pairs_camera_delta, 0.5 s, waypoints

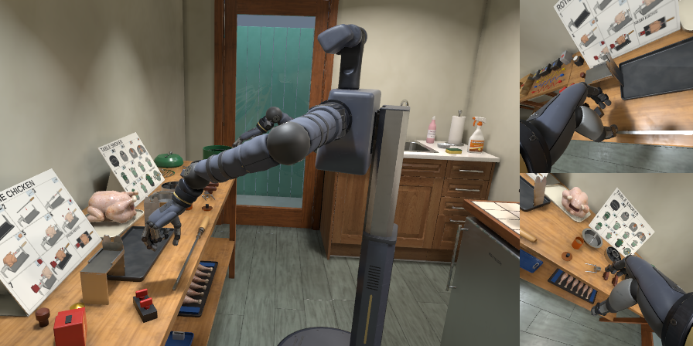R -61 -80 1678, -9 94 33, -99 -12 6, 81, tips 15 2 126, 21 97 127, 4 100 126, -12 102 122, -28 101 104. L -270 199 1044, 1 94 34, 94 -12 31, 42, tips 15 -18 124, 24 -74 125, 7 -75 125, -10 -40 66, -22 -39 60. Base. Camera 613, 4 -96 -27

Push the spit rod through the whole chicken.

R: position x=-56 y=+45 z=-99 rotation rx=+2.5 ry=-5.5 rz=+0.8 grip=+12 thumb thumb_x=+0 thumb_y=-10 thumb_z=-2 index index_x=+0 index_y=+5 index_z=-1 middle middle_x=+0 middle_y=+0 middle_z=+0 ring ring_x=+0 ring_y=+0 ring_z=+0 little little_x=+0 little_y=+1 little_z=+0 | L: position x=+17 y=-17 z=+97 rotation rx=+1.1 ry=+7.4 rz=+3.6 grip=-17 thumb thumb_x=+0 thumb_y=-8 thumb_z=+0 index index_x=+0 index_y=+7 index_z=+0 middle middle_x=+0 middle_y=+8 middle_z=+0 ring ring_x=+0 ring_y=+0 ring_z=+0 little little_x=+0 little_y=+0 little_z=+0
